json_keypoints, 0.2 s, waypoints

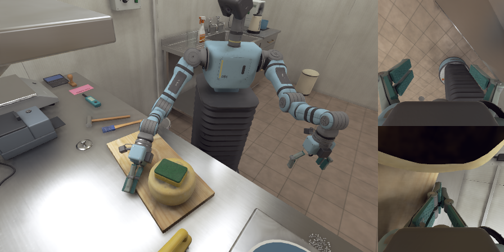R 612 -472 31, 81 -28 -51, 49 -16 86, 0. L 551 212 45, 0 0 -100, 0 -100 0, 120. Camera 1026 -328 639, -78 10 -62, 8 100 5
{"right": {"points": [514.1, -438.7, 93.0, 606.7, -470.4, 22.9, 616.5, -473.7, 40.0]}, "left": {"points": [551.5, 211.9, 164.7, 551.5, 142.0, 44.7, 551.3, 282.0, 44.8]}}

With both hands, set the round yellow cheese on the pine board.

{"right": {"points": [507.2, -425.6, 88.6, 599.3, -457.0, 17.6, 609.2, -460.3, 34.7]}, "left": {"points": [551.9, 212.1, 164.4, 552.0, 142.2, 44.4, 551.9, 282.2, 44.4]}}
